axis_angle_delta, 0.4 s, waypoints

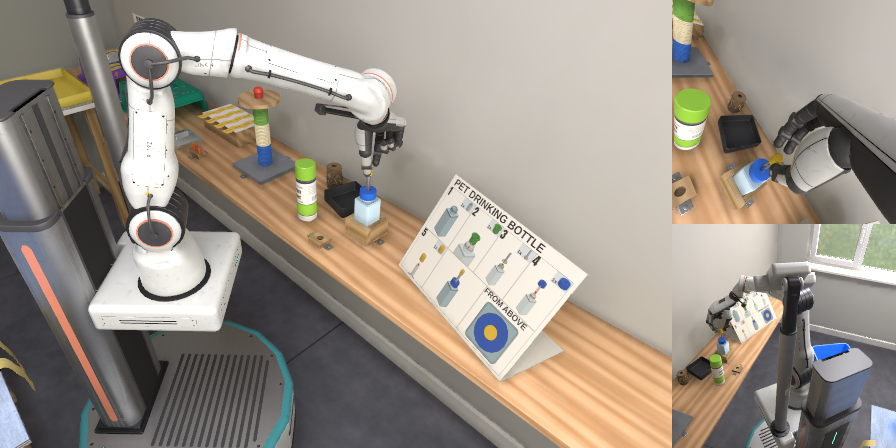R 533 243 231, 0 8 -100, 25 97 7, 27, tips 21 43 177, 34 91 178, 9 91 178, -14 57 94, -30 55 85. Base. Camera 467 -821 838, -2 80 -60, 100 2 0

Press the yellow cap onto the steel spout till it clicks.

position: 0.0 0.0 -0.9; rotation: -0.02 1.00 -0.01 1.3; gripper: 2.7; thumb: 0.0 0.0 0.0; index: 0.0 -0.1 0.0; middle: 0.0 0.0 0.0; ring: 0.0 0.0 0.0; little: 0.0 0.0 0.0
base: 0.0 0.0 0.0
